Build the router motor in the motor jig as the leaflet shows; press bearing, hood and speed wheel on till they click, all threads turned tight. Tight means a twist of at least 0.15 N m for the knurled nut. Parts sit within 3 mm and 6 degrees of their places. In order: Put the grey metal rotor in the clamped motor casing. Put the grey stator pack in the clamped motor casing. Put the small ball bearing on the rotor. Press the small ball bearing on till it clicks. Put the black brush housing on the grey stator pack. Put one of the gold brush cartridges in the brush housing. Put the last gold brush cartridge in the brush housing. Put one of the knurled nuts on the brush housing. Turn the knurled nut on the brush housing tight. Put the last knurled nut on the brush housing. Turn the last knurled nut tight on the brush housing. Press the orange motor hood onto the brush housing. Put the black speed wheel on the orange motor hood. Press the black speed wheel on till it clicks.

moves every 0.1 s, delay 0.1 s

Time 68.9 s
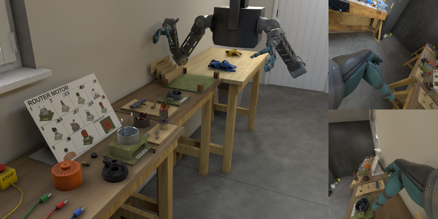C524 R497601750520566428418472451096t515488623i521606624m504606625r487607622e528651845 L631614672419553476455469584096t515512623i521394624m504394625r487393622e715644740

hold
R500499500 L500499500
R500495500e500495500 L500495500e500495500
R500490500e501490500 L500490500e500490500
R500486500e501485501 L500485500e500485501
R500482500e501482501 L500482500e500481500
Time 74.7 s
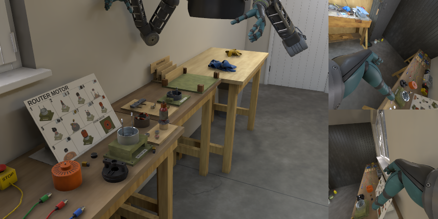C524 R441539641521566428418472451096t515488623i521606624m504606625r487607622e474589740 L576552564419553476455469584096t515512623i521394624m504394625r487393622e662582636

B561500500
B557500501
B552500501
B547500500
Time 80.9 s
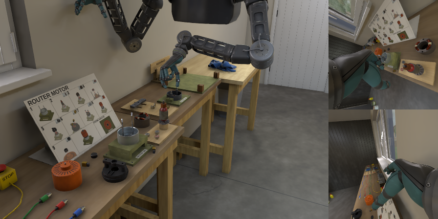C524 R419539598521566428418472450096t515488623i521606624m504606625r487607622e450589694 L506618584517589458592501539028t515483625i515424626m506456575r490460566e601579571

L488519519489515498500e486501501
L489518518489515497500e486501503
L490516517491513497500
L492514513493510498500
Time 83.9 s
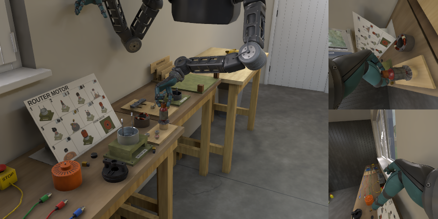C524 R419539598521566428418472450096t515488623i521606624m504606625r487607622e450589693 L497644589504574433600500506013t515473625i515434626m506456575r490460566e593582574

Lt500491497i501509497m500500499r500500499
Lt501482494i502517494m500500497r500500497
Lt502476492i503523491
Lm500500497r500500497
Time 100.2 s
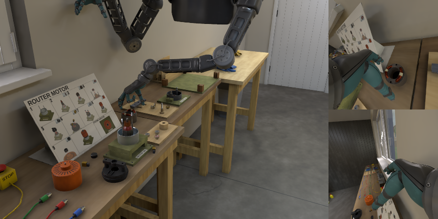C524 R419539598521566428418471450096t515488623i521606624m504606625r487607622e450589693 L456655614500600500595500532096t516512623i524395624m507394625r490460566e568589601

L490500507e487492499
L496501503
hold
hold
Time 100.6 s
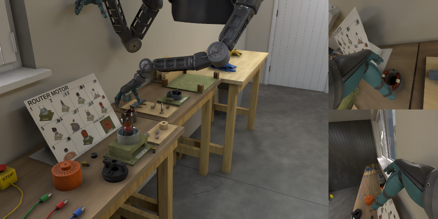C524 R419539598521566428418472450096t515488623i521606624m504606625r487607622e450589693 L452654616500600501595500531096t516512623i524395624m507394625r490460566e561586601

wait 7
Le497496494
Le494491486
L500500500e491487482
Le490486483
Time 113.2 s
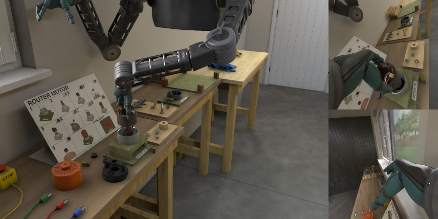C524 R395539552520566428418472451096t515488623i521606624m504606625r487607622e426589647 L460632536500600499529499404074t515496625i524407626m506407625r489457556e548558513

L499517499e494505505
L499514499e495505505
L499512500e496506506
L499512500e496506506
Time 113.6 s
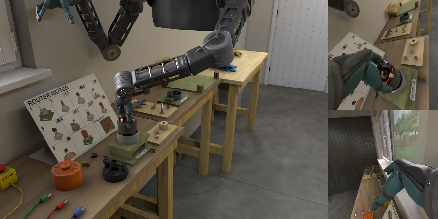C524 R395539552520566428418472451096t515488623i521606624m504606625r487607622e426589647 L460641536500600500529500404074t514496625i524407626m507407625r489457556e546561516

L499513500e495506506
L499512500e495505505
L499508500e496504504
L499503499e498502502
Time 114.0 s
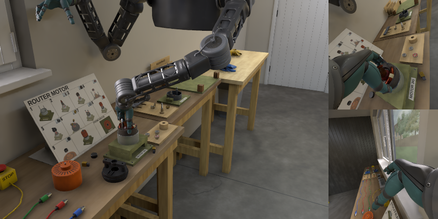C524 R395539552520566428418472451096t515488623i521606624m504606625r487607622e426589647 L460647536500600500529500404074t515496625i524407626m507407625r489457556e544564519

Le499500500
hold
L499497500
hold
hold
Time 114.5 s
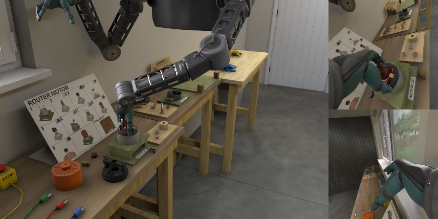C524 R395539552520566428418472451096t515488623i521606624m504606625r487607622e426589647 L460649536500600499529499404074t515496625i524407626m507407625r489457556e544565520

L499500500t501481499i498511500m500510499
Lt501500500i500500501m500501500
Lt500502500i500498500m500498500
L500498499t499503500i500496500m500495500
Lt499510499i500490499m500489500r500501502
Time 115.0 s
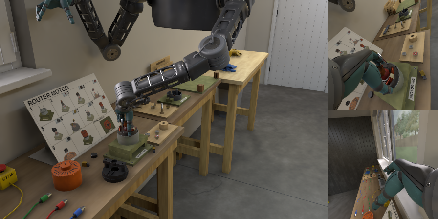C524 R395539552520566428418472451096t515488623i521606624m504606625r487607622e426589647 L459649536500600500529500404078t516499624i524406626m506406625r489457556e544565520

Lt500513498i500489498m500490500r501502506
Lt500509499i499495499m500494500r501503507
Lt500503500m500499500r500502506
Lr500500504
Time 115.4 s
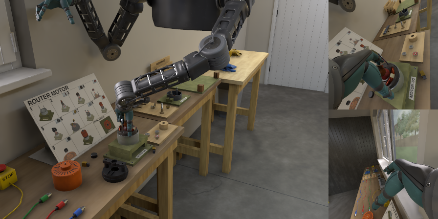C524 R395539552520566428418472451096t515488623i521606624m504606625r487607622e426589647 L460649536500600500529500404096t515511623i524397625m507395626r490459561e544565520

Lr500500503
hold
hold
L500489500t500489501i500508500m500511500
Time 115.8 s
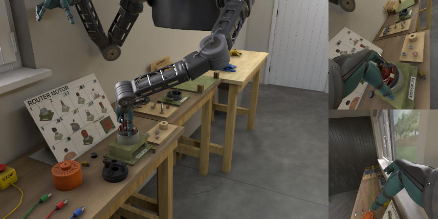C524 R395539552520566428418472451096t515488623i521606624m504606625r487607622e426589647 L460649536500600500529500404096t515511623i523399626m507395626r490460566e544565520

L500476500
L500462499t500487500i500508499m500511500
L500452500t500490500i501507499m500511500e510479481
L501445500t500489500i501509500m500512500e509474480
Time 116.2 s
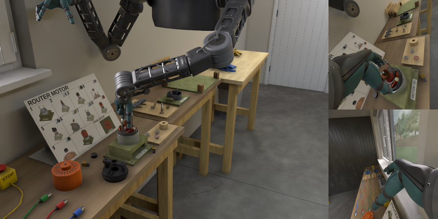C524 R395539552520566428418472451096t515488623i521606624m504606625r487607622e426589647 L460637536500600499529499404074t515497625i523409626m506408626r490460566e547561516

L501444500t500488500i500511500m500512500e508474482
L501445501t500489500i500511500m500512500e507476485
L502449501500498500500t500490500i500511500m500511500e508479487
L506470504500491500500t500493500i500505500m500506500e515488490
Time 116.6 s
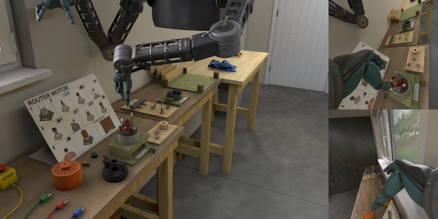C524 R395539552520566428418472451096t515488623i521606624m504606625r487607622e426589647 L460613536499600499529499404046t515484625i524422626m506423626r490460566e550551508

L510495509501484499500t500498500i500505500m500503500e522499493
L513514511501481500500t500501500i500502500e526506495
L513521511501481500500t501492498i499506499m500505498r500500499
L513525511501480500500t500499500i500502500m500501500r500500501
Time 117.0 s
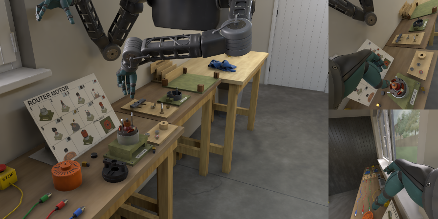C524 R395539552520566428418472451096t515488623i521606624m504606625r487607622e426589647 L464612539500600499550499413037t515480625i524428626m506428626r490460566e559548505

L512525511500480500500t500499500i501500500
L513525511500481500500i500498500r500500501
L513525510500481501500i500499500m500499500
L513525511500480501500
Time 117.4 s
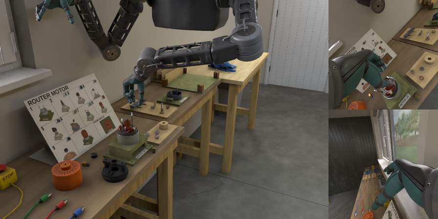C524 R395538552520566428418472451096t515488623i521606624m504606625r487607622e426589647 L469623544500600500573500431034t515477624i524429625m506429626r490460566e568552505

L513524511500480500500
L513524511501481500500
L513524511500481500500
L513525511500480500500
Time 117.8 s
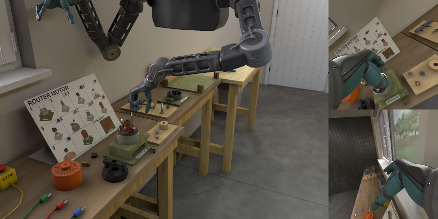C524 R395539552520566428418472451096t515488623i521606624m504606625r487607622e426589647 L475633548500600500589500455034t515478624i524429625m506429625r490460566e576559507

L512524510500480501500
L513525510500480500500
L512525510500480500500
L512524510500480500500
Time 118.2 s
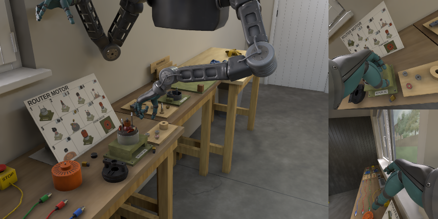C524 R395539552520566428418472451096t515488623i521606624m504606625r487607622e426589647 L481644553500600500598500483034t515478624i524429625m506429625r490460566e585570516

L512524510499481500500
L512524510499481501500
L512524510499481501500
L511521509500483500500
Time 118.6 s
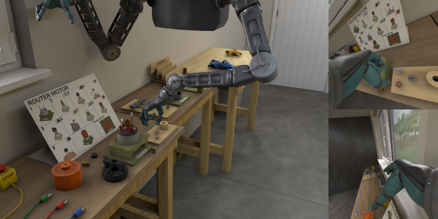C524 R395539552520566428418472451096t515488623i521606624m504606625r487607622e426589647 L486654558500600500599500511034t515478624i524429625m506429625r490460566e593582529

L508517507500486500500e507512522
L506512504499491500500
L504508502499494500500
hold
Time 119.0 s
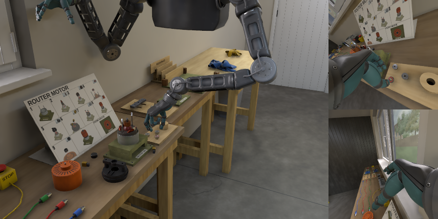C524 R395539552520566428418472451096t515488623i521606624m504606625r487607622e426589647 L489661560500600500596500529034t515478624i524429625m506429625r490460566e596587539

L500501501
hold
hold
hold
L501507500
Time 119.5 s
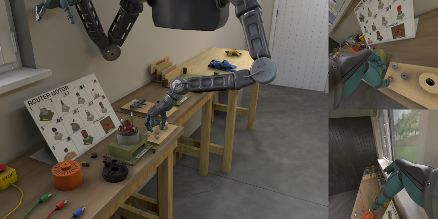C524 R395539552520566428418472451096t515488623i521606624m504606625r487607622e426589647 L489661561500600500595500530034t515478624i524429625m506429625r490460566e597588541

L501515500
L501520501500500499500
L501520501
L501516500
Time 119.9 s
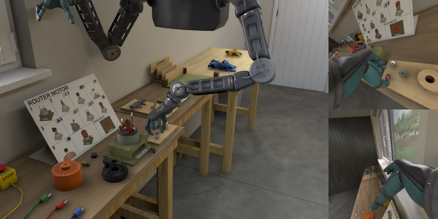C524 R395539552520566428418472451096t515488623i521606624m504606625r487607622e426589647 L490667561500600500595500530034t515478624i524429625m506429625r490460566e596589543

L501511500
L499505500
hold
hold
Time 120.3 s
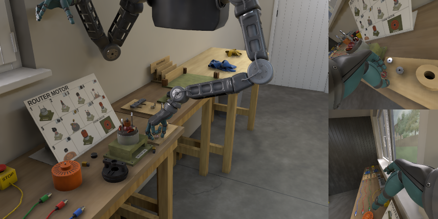C524 R395539552520566428418472451096t515488623i521606624m504606625r487607622e426589647 L490672561501600499595500530034t515478624i524429625m506429625r490460566e595590544

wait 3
Lt500495500i500505500m500505500
hold
Lt500495500i500505500m500505500
Lt500496500i500505500m500505500
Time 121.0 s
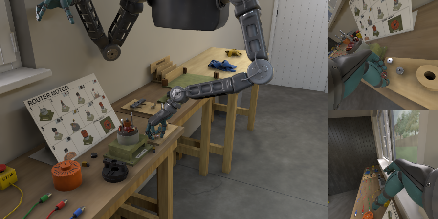C524 R395539552520566428418472451096t515488623i521606624m504606625r487607622e426589647 L490672561501600499595500530027t515474624i524432626m506432625r490460566e595590544

Lt500496500i500505500m500505500
Lt500496500i500506500m500505500
Lt500496500i500506500m500505500
Lt500499500i500502500m500501500
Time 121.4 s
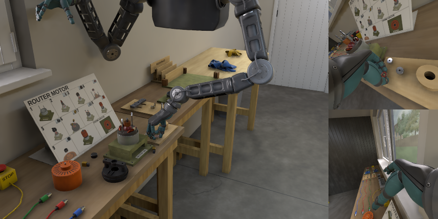C524 R395539552520566428418472451096t515488623i521606624m504606625r487607622e426589647 L490672561501600499595500530017t515470625i524438626m506438626r490460566e595590544

Lt500495499i499502499m500502499r500500499
Lt501489497i499503498m500504498r500500497
Lt501488496i499504498
Lt501488497i499506499m499506498r500500497
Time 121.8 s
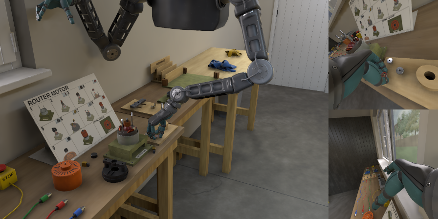C524 R395539552520566428418472451096t515488623i521606624m504606625r487607622e426589647 L490672561501600499595500530016t515470625i524439626m507439626r490460565e595590544

Lr500500497
L500500500i499506498r500500497
Lr500500497
L500495500
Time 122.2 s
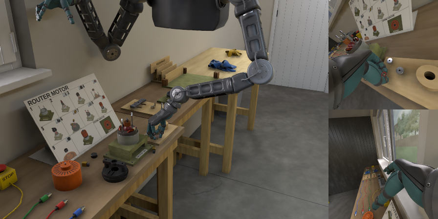C524 R395539552520566428418472451096t515488623i521606624m504606625r487607622e426589647 L490672561501600499595500530014t515469624i524440626m506439626r490460561e595590544

L500486500r500499497
L500476500e504494490
L500469500
L501466499i499505499r500499498
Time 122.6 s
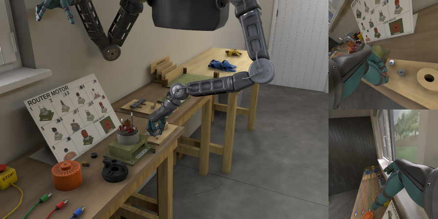C524 R395539552520566428418472451096t515488623i521606624m504606625r487607622e426589647 L490666561500600500595500530014t515469625i524440625m506439626r490459558e596589542

L501466500
L500466500
L499465500t500489497r500498499
L499465499500501500500e500493488
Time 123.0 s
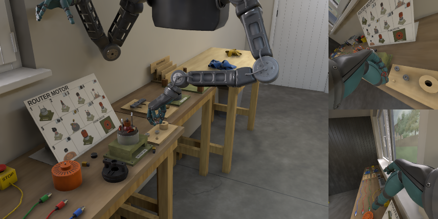C524 R395539552520566428418472451096t515488623i521606624m504606625r487607622e426589647 L490652561500600499595500530014t515469625i524440626m506439626r490458556e598587539

L499465498500502500500e498492486
L493466494500506499500
L485468489500511499500
L478473482500516500500
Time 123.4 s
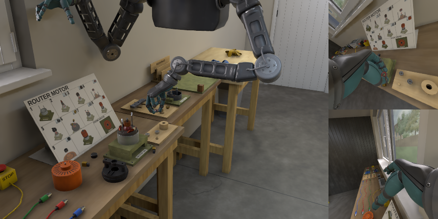C524 R395539552520566428418472451096t515488623i521606624m504606625r487607622e426589647 L489637560501600499596499526014t515469624i524440626m506439626r490456555e597583533

L475480480501518500500
L474484479501519500500
L473484479500519500500
L474484479500519500500
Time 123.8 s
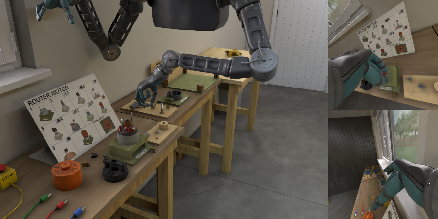C524 R395539552520566428418471451096t515488623i521606624m504606625r487607622e426589647 L479627552501600500600499501014t515469624i524440626m506439626r490456555e589576522

L474484479501520500500
L474485479501520500500
L474485479500519500500
L477495482500517500500
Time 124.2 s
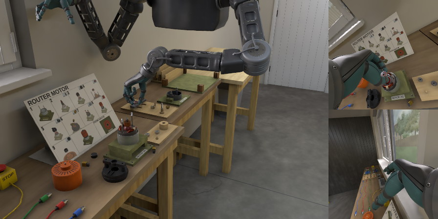C524 R395539552520566428418471451096t515488623i521606624m504606625r487607622e426589647 L468620542501600500596499473014t515469624i524440626m506439626r490456555e577567513

L483512486500513500500
L490526492500508500500e486503504
L496532497e493507506
L499528499
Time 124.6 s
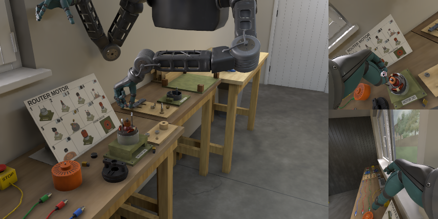C524 R395539552520566428418471451096t515488623i521606624m504606625r487607622e426589647 L460624536501600500589499455014t515469624i524440626m506439626r490456555e568564511

L500520501
L500512501
hold
hold
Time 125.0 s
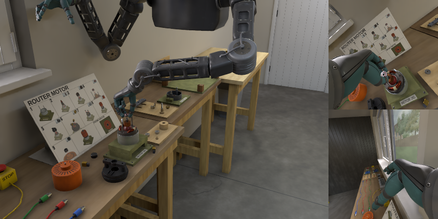C524 R395539552520566428418472451096t515488623i521606624m504606625r487607622e426589647 L460633536501600500589499454014t515469624i524440626m506439626r490456555e567567514

hold
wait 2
L501503499
L501505499500500501500
hold
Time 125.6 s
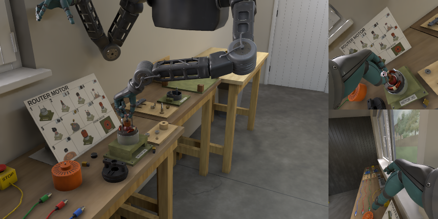C524 R395539552520566428418472451096t515488623i521606624m504606625r487607622e426589647 L460633536501600499589499454014t515469624i524440626m506439626r490456555e567567514

hold
hold
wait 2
L500502501
L500503501500499499500
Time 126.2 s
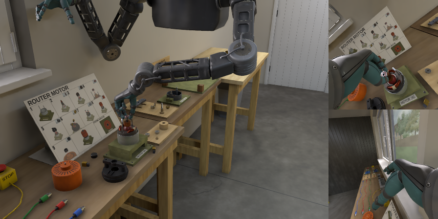C524 R395539552520566428418472451096t515488623i521606624m504606625r487607622e426589647 L460634536500600499589500454014t515469624i524440626m506439626r490456555e568568514

L500504501
hold
L500501500
hold
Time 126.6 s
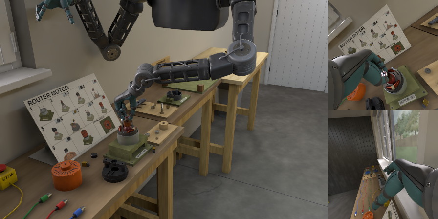C524 R395539552520566428418472451096t515488623i521606624m504606625r487607622e426589647 L460636536501600499589499455014t515469624i524440626m506439626r490456555e567568514

hold
L500502500
L500503500
hold
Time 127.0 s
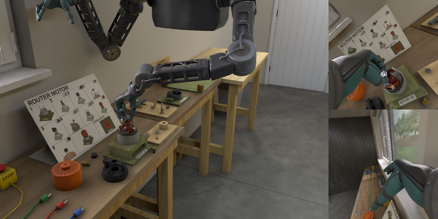C524 R395539552520566428418472451096t515488623i521606624m504606625r487607622e426589647 L460636536501600499589499455014t515469624i524440626m506439626r490456555e567568515

hold
hold
Lt500495499i499503499m500503499
Lt501500500i500501500m500501500
Lt500502500i500498500m500498500
